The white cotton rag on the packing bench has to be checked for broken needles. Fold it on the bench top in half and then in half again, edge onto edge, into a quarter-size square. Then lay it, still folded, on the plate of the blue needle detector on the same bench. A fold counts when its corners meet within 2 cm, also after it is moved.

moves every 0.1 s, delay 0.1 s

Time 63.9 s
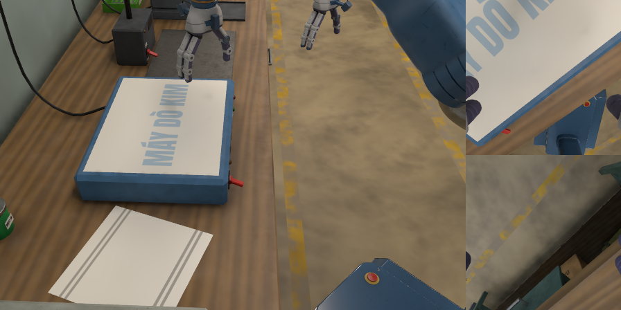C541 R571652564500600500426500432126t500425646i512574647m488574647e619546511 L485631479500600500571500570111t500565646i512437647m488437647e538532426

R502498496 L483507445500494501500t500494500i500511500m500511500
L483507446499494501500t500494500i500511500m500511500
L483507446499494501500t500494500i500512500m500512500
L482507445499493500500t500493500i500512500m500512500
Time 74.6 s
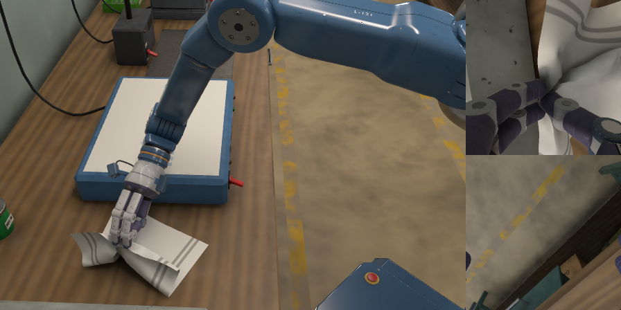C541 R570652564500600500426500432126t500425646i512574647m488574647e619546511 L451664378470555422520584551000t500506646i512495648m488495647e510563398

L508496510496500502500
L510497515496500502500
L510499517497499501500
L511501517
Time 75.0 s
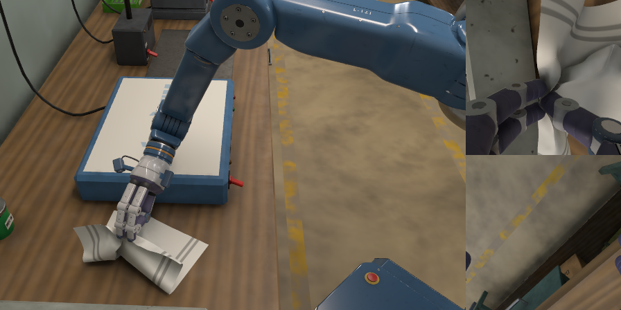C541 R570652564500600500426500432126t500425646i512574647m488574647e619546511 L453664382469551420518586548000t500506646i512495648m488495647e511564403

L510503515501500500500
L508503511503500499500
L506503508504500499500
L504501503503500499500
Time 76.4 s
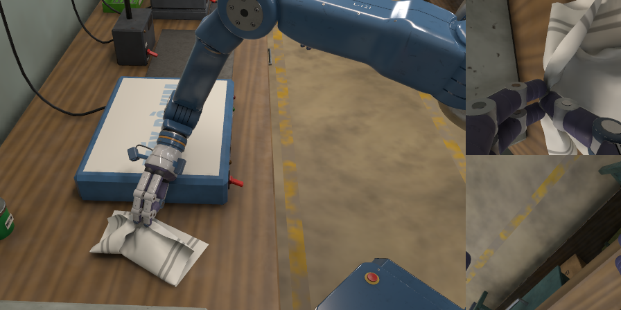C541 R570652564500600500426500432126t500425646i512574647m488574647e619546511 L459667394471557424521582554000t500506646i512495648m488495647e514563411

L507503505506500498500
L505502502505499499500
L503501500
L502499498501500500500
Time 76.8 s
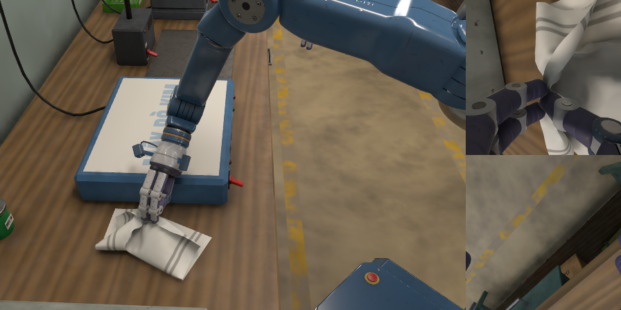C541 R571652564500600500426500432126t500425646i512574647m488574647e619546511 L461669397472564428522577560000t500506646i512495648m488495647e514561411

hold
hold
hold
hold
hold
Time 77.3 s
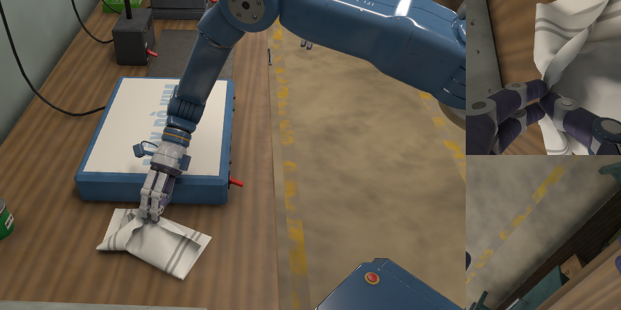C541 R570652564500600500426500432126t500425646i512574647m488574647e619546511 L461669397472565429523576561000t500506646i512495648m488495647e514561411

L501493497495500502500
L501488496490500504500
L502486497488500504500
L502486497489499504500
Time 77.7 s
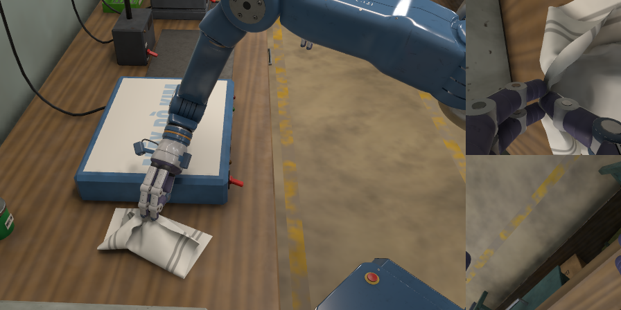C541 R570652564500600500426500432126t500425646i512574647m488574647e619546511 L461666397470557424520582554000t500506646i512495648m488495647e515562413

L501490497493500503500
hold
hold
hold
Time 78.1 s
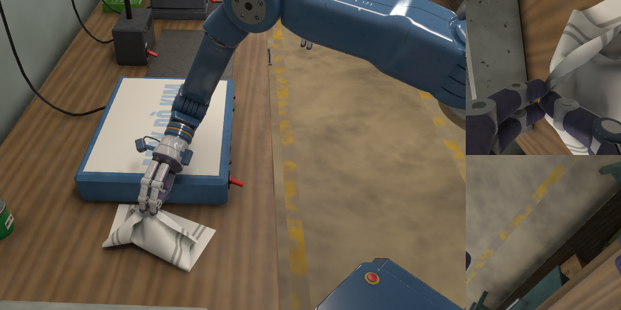C541 R570652564500600500426500432126t500425646i512574647m488574647e619546511 L461664397469550419518587547000t500506646i512495648m488495647e516564416

hold
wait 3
L501503497504499499500
L501508498508499497500
L500510498510500496500
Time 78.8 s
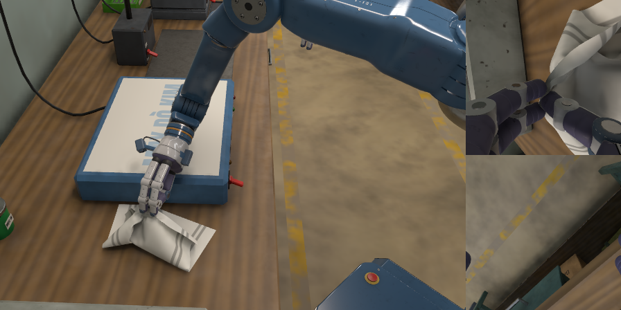C541 R570652564500600500426500432126t500425646i512574647m488574647e619546511 L461664397470552420518586549000t500506646i512495648m488495647e516564415

L500510499512500496500
L499510500514500495500
L499510499515500495500
L499509499514500495500
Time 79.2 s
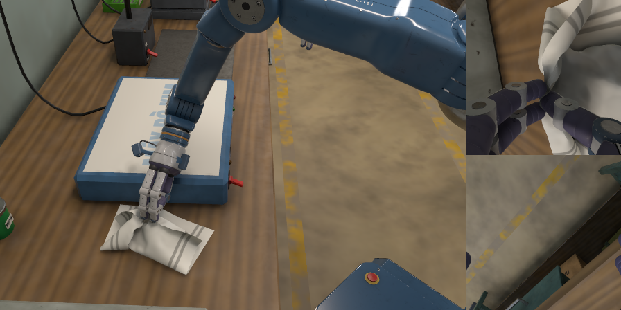C541 R570652564500600500426500432126t500425646i512574647m488574647e619546511 L460671398474569432524573564000t500506646i512495648m488495647e514561408

L499508499512500496500
L499506500509500497500
L500504499507500498500
L501502498504500499500
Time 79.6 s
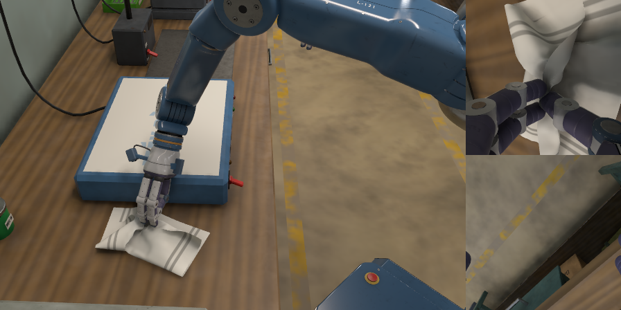C541 R570652564500600500426500432126t500425646i512574647m488574647e619546511 L459675400479580444528560575000t500506646i512495648m488495647e512559403

hold
hold
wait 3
L503498496
hold
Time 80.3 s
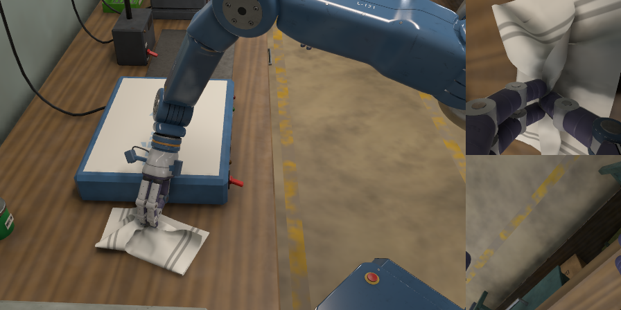C541 R570652564500600500426500432126t500425646i512574647m488574647e619546511 L459676400479582447529557577000t500506646i512495648m488495647e512559403

L502498496
hold
hold
L502497495503499498500
L502496495507500497500t500498498i500502498m500502498
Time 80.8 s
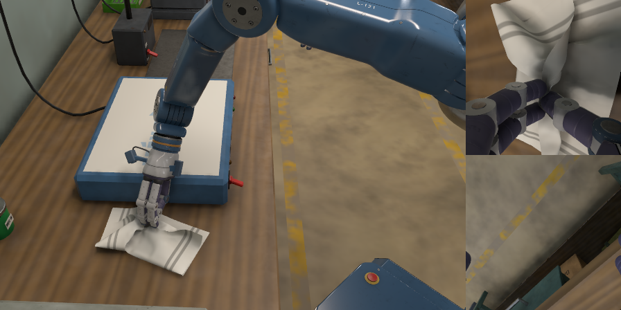C541 R570652564500600500426500432126t500425646i512574647m488574647e619546511 L459676400479582447529557577000t500506646i512495648m488495647e512559403

L501496495508500497500t500506499i500494499m500494499
L501497495507500498500t500504499i500496499m500495499
L503498497507500497500t500512500i500488500m500487500
L504496497508499497500t500506500i500493500m500493500
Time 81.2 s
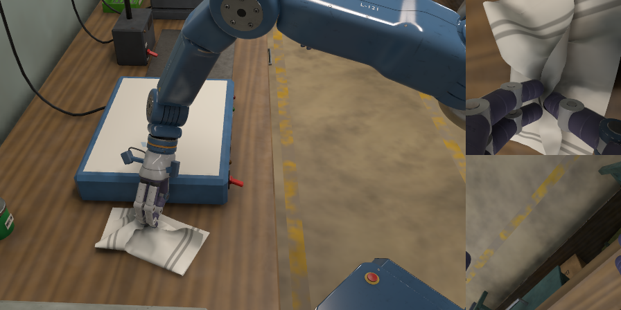C541 R570652564500600500426500432126t500425646i512574647m488574647e619546511 L459676400483589457532546583002t500510645i512491646m488491646e511557396

L504492498509499497500t500508500i500492500m500492500
L504487497509499497500t500505500i500494500m500494500
L503483495509497497500t500516500i500483500m500484500
L500481493508493498500t500526500i500474500m500474500
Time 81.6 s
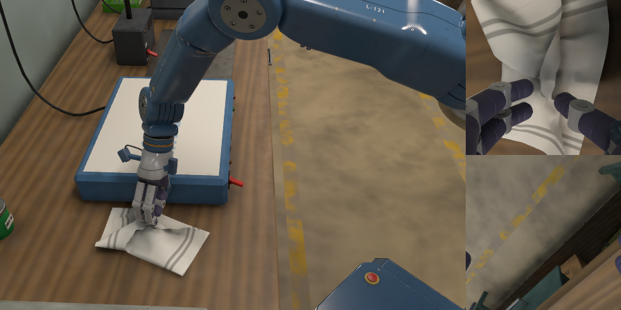C541 R570652564500600500426500432126t500425646i512574647m488574647e619546511 L460673401488594469533533589020t500519645i512482646m488482646e510553388

L498482491507488499500t500526500i500474500m500474500
L495484491506485500500m500482500
L494486491504483500500t500508500
L494486491504481501500
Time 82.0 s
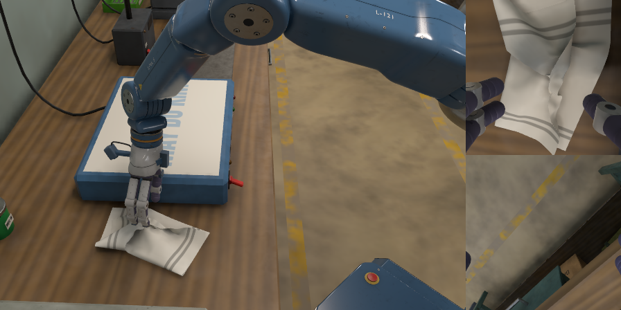C541 R570652564500600500426500432126t500425646i512574647m488574647e619546511 L457666400495597478514522597074t500546645i512455647m488455647e511550377

L495489491504481501500
L495492491503481501500
L495495490503481501500
L495497491504481501500
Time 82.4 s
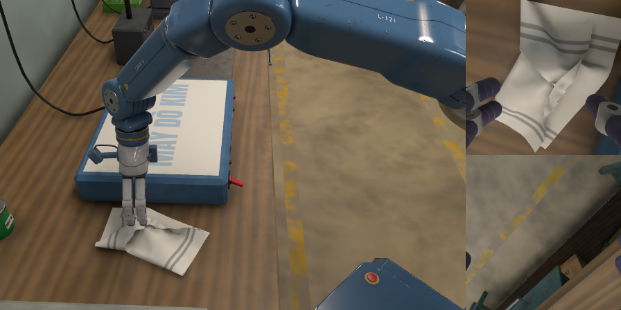C541 R571652564500600500426500432126t500425646i512574647m488574647e619546511 L454664398498598483489517598075t500547645i512454647m488455646e511551375

L496497491504481501500
L496497492504481501500
L496497491504481501500
L496497491504482501500
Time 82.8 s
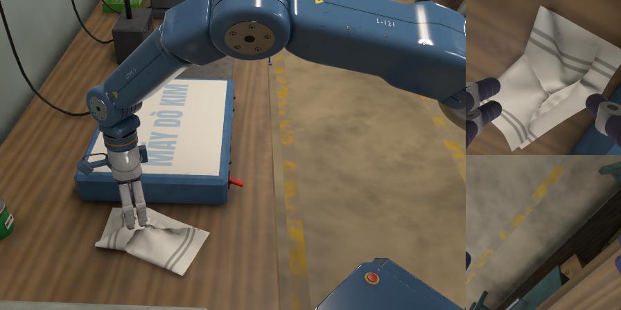C541 R570652564500600500426500432126t500425646i512574647m488574647e619546511 L450664397501600490460509591075t500547645i512454647m488455646e510554372

L496497491504481501500
L496497491504481501500
L496497491504481501500
L497497492503482501500
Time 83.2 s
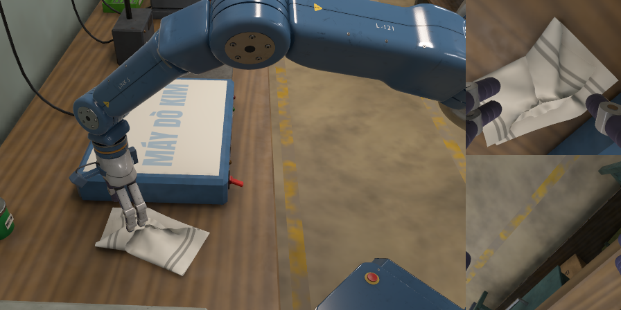C541 R570652564500600500426500432126t500425646i512574647m488574647e619546511 L448664395502600497440504580075t500547645i512454647m488455646e510555370

L500497493502488501500
hold
L504496495
hold
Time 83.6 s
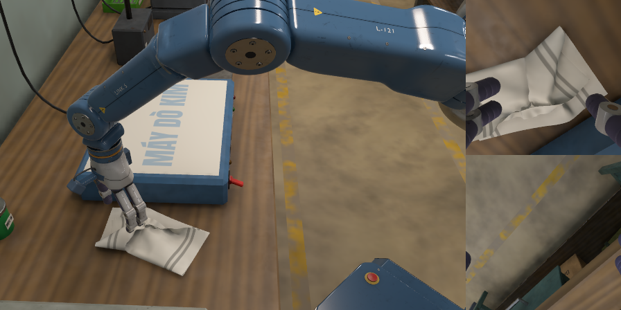C541 R570652564500600500426500432126t500425646i512574647m488574647e619546511 L446664395501600500429501571075t500547645i512454647m488455646e510556369

hold
hold
L508509491499494500500t500504500i500496500m500496500
L511521488499489500500
L512526487500488500500t500503500
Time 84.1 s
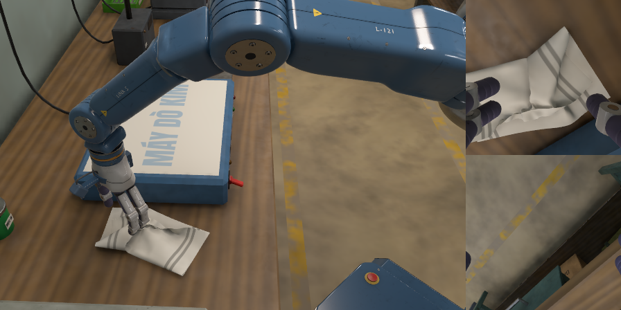C541 R571652564500600500426500432126t500425646i512574647m488574647e619546511 L448669393501600499424501565080t500549645i512452647m488452647e509558369

L510523489500490500500
L508520491499493500500
L505515494499497501500
L504512496
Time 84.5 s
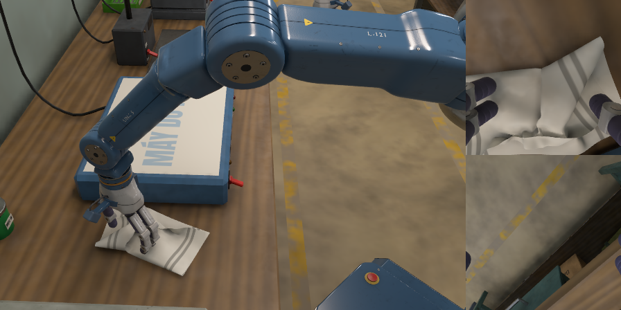C541 R570652564500600500426500432126t500425646i512574647m488574647e619546511 L449679391501600500418501557082t500550645i512451647m488451647e508563372

L504509496
L503505496500499500500
L503504496
hold
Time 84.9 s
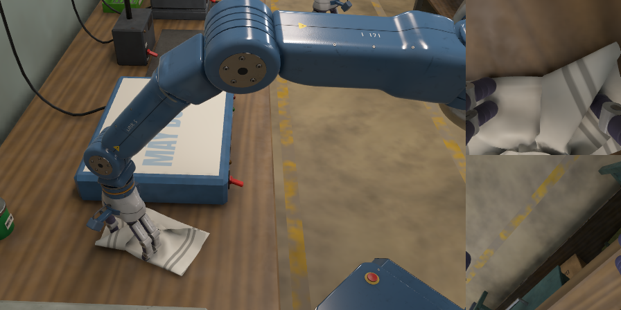C541 R570652564500600500426500432126t500425646i512574647m488574647e619546511 L449683391501600500418501557082t500550645i512451647m488451646e507566374

Lt500503500i500497500m500497500
L502497493t500504500i500497500
L500497491t500506500i500494500m500495500
L498497490t500506500i500494500m500496500
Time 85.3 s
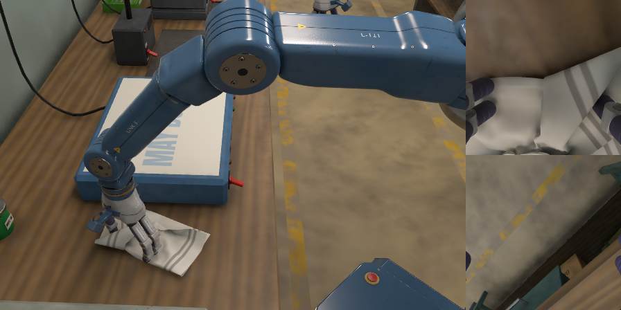C541 R571652564500600500426500432126t500425646i512574647m488574647e619546511 L449683391501600500418501557087t500553645i512448647m488449647e507567374

L498497490t500506500i500493500m500495500
L499497490t500506500i500494500m500496500
L499497490t500506499i500494500m500495500
L499497490t500506499i500497500m500496500
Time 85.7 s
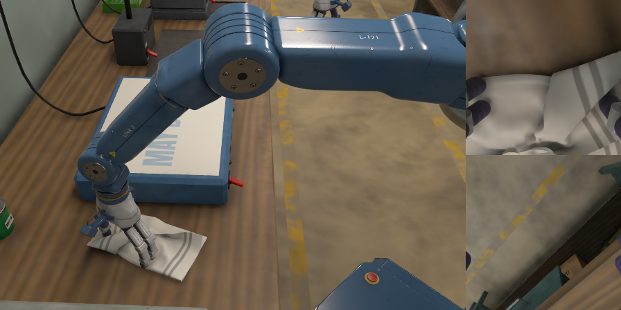C541 R571652564500600500426500432126t500425646i512574647m488574647e619546511 L447683388501600500418501557102t500561645i512440647m488443647e507568374

L499497490t500507499i500497500m500495500
L499497490t500504500m500496500
L499497490t500503501i500496500m500494500
L499496490t500502501i500495500m500495500
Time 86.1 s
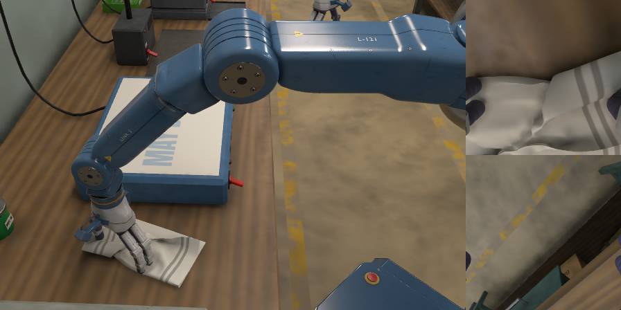C541 R570652564500600500426500432126t500425646i512574647m488574647e619546511 L445683386501600500418501557111t500566645i512438647m488439647e507570374

L499496490m500496500
Li500499500m500499500
Lt500499500
L504492496
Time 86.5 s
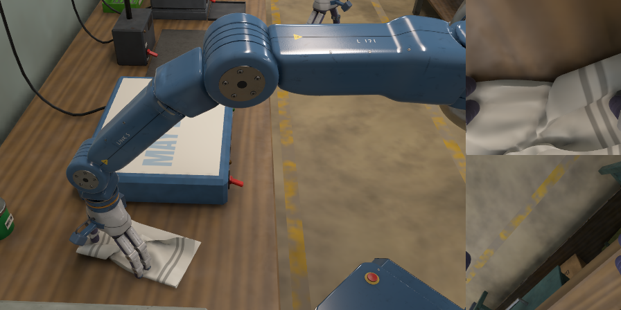C541 R570652564500600500426500432126t500425646i512574647m488574647e619546511 L444683384501600500418501557117t500568645i512434647m488434647e507571373

L504487496t500498500
L504481496
L503477496499501500500t500494500i500506500m500506500
L501476496499507500500t500493501i500502500m500502500
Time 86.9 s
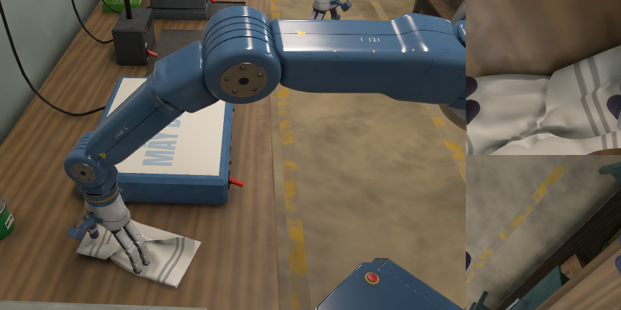C541 R570652564500600500426500432126t500425646i512574647m488574647e619546511 L443679384501600500418501557115t500566645i512434647m488434647e507568371

L500477498499514500500t500489502i500508502m500508502
L499479499500517500500t500493500i500505500m500505500
L499480500500518500500t500493500i500510500m500510500
L499481499500518500500t500496499i500509499m500509499
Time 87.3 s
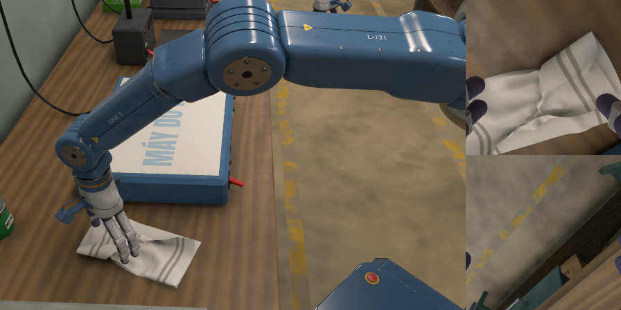C541 R570652564500600500426500432126t500425646i512574647m488574647e619546511 L442671385501600500431501573097t500556646i512442648m488442648e508564369

L499482499499518500500t500495499i500510499m500510499
L500486498499518500500t500495500i500509500m500509500
L500488498499517500500t500494500i500505500m500505500
L499489498500517501500t500503500
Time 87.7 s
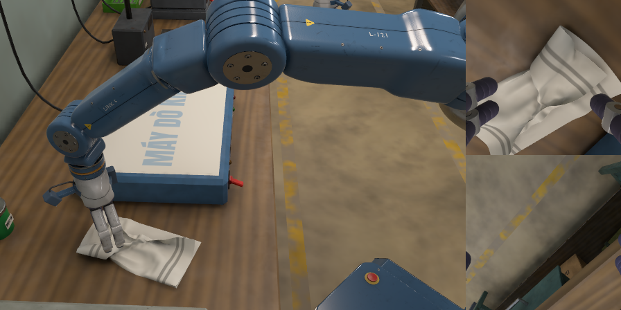C541 R571652564500600500426500432126t500425646i512574647m488574647e619546511 L439665386501600499457501590079t500550646i512454647m488454647e508562370

L499490497500518500500t500493500i500509500m500509500
L500490497500518500500t500498500i500502500m500502500
L501490498500517500500t500496500
L503492497499509500500t500495500i500503500m500503500
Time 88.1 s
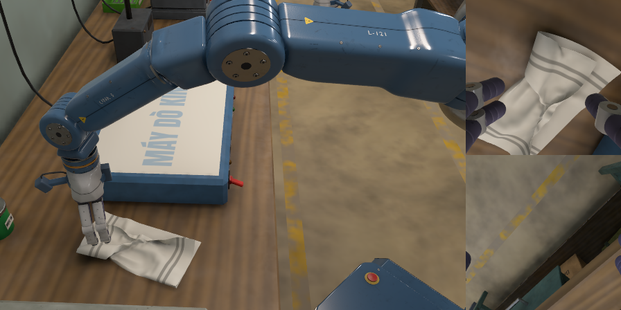C541 R570652564500600500426500432126t500425646i512574647m488574647e619546511 L437662387501600500482500598072t500546646i512457647m488457647e508562371

L504495496499503500500t500499500i500498500m500498500
hold
hold
L505497495500521500500t500494500i500506500m500506500
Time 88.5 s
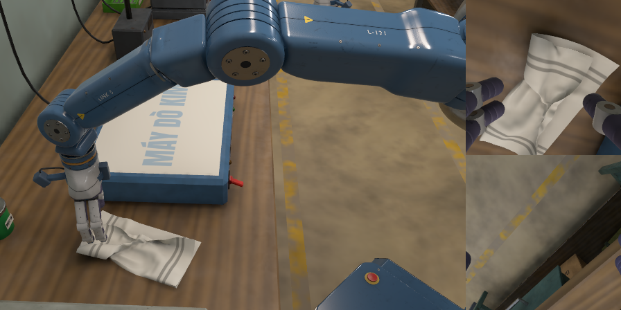C541 R570652564500600500426500432126t500425646i512574647m488574647e619546511 L437662387501600499486501599072t500545646i512456647m488456647e508562372

L505497495500544500500t500489500i500512500m500512500
L505497495500555500500t500489500
L505496495500555500500t500488500i500512500m500512500
L505496495500555500500t500487500i500512500m500512500
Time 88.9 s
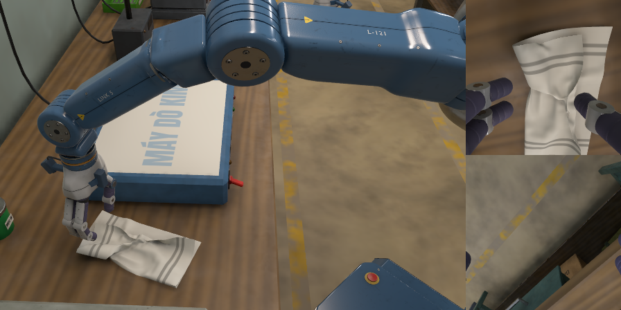C541 R570652564500600500426500432126t500425646i512574647m488574647e619546511 L437662387501600499545500589052t500535646i512466647m488466647e508562372

L505496495500556500500t500487500i500512500m500513500
L505497496500556500500t500493498i500506499m500506499
L505497496500556500500t500496500i500504500m500504500
L505497496500556500500t500492497i500506498m500506498
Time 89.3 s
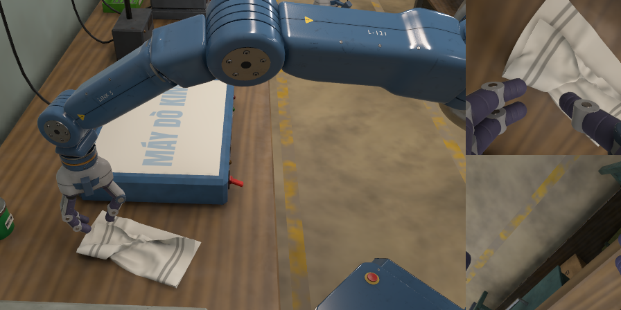C541 R570652564500600500426500432126t500425646i512574647m488574647e619546511 L437662387500600500598500517028t500522645i512478646m488478646e508562371

L505496495499556500500t500484495i500512497m500512497
L505496495499556500500t500497499i500503499m500503499
L505496495500556499500t500505502i500498501m500498501
L505497496500555499500
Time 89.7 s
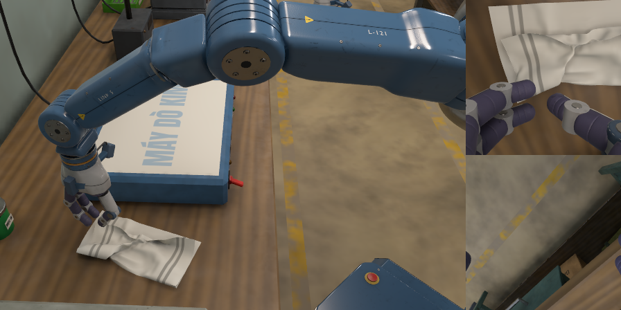C541 R571652564500600500426500432126t500425646i512574647m488574647e619546511 L437662387500600499580499440015t500515644i512483645m488484645e508562371

L505497496500554500500
L501499499500539503500
L496501502502525506500
L494502504503518508500
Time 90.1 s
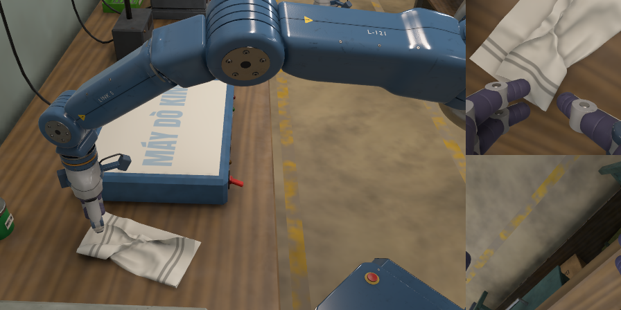C541 R570652564500600500426500432126t500425646i512574647m488574647e619546511 L435662388498600501535501406023t500521645i512480646m488481646e508562371

L494502504503516508500
L494502504503516508500
L494502504503516508500
L494503504503516508500
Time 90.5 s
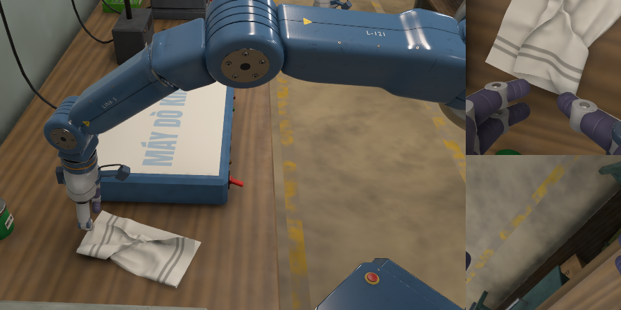C541 R570652564500600500426500432126t500425646i512574647m488574647e619546511 L430665393487599508507509401023t500521645i512480646m488481646e508563372

L494504503503515507500
L496506502502512506500
L498509501501508505500
L502513499501504503500
